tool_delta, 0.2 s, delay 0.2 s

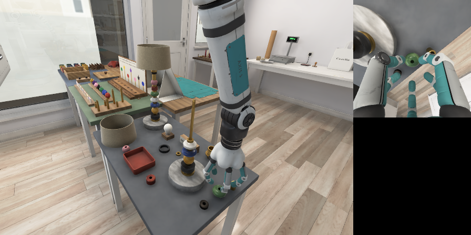R 173 452 402, 0 100 0, 48 0 -88, 59, tips 0 -38 146, 35 -11 147, 22 30 147, -22 30 147, -36 -12 146. Base. Camera 528, 2 48 88, 100 -4 0

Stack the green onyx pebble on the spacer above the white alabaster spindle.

R500500510500500500501t500500500i500500500m500500500r500500500l500500500
